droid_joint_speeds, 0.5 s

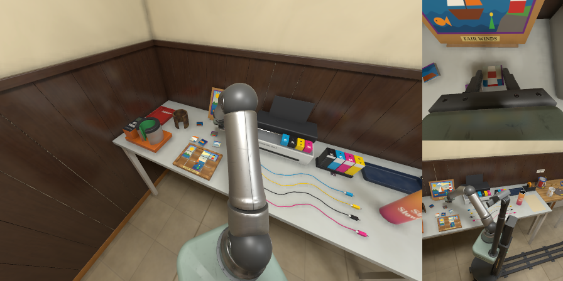R joints 16 41 1 95 -52 19 72, 675 -233 64, 44 -38 -82, -65 -76 0, 47. Torso joints 524. Base. Head -21 45. Camera 9 121 678, 66 -25 -71, -36 -93 0

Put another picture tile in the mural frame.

[-0.77, -0.46, -0.57, 0.82, -0.50, -0.13, 0.97, 0.65, -0.001, 0.000, 0.000, 0.000, 0.00, 0.00]
